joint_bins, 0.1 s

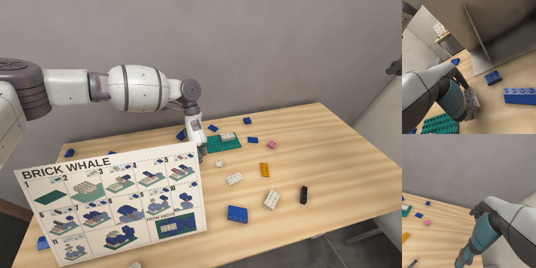R joints 90 69 -29 118 -109 95 -144, 656 -397 404, 0 0 -100, 100 0 0, 119, tips 21 -14 152, 30 130 154, 6 130 155. L joints 114 39 -104 92 123 -76 -102, 640 117 36, 1 -1 -100, 82 57 0, 36, tips 21 -20 153, 22 -97 154, 9 -54 87. Torso joints 403. Base. Head 11 46. Camera 226 15 595, 68 13 -72, 19 -98 0

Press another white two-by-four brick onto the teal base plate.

128 128 128 128 128 128 128 255 128 128 128 128 128 128 128 128 128 131 129 130 130 130 130 137 45 128 128 128 128 128 128 128 128 127 128 128 128 128 128 128
